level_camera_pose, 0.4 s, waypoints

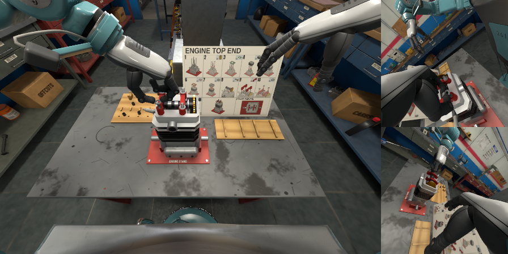R 217 168 251, 0 100 0, -86 0 50, 96, tips 16 -12 123, 21 105 124, 4 106 126. L -77 220 228, -1 100 -3, -99 -1 -17, 3, tips 18 -33 107, 18 -58 108, 6 -44 67. Base. Head 0 55. Camera 497, 0 82 57, 100 0 0
R554542313500600500414500550096t500500500i500500500m500500500 L481555307499600497401499483003t500500500i500500500m500500500 B500500500 E500500

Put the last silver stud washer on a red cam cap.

Rt500500501i500501500 L481557307498600496401498483000t500498499i500503498m500501499 E499500
